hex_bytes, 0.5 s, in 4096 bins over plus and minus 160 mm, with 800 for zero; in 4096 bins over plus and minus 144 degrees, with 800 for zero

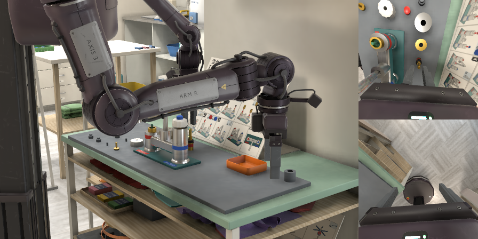R 196 430 1238, 0 100 0, -4 0 -100, 110. L 24 501 1870, 0 100 0, 80 0 60, 22. Base. Camera 608, 0 25 97, 100 2 0

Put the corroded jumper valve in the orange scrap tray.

7FB8027FE800800800000A273F75EB7FD800800DA7800800800
